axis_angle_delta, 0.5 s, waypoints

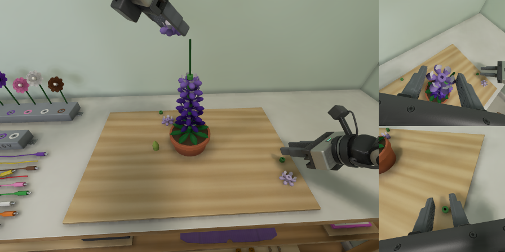R 401 -358 69, 69 28 -67, 38 -92 0, 27. L 534 -62 364, 40 -63 -67, -85 -53 0, 53. Base. Head -11 42. Camera 122 -16 460, 73 -14 -67, -19 -98 0

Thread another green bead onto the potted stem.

right position: 0.1 0.0 -1.2; rotation: -0.06 -0.06 -1.00 0.5; gripper: 2.3
left position: -0.3 -1.0 0.0; rotation: -0.81 0.34 -0.48 0.1; gripper: 5.1
base: 0.0 0.0 0.0
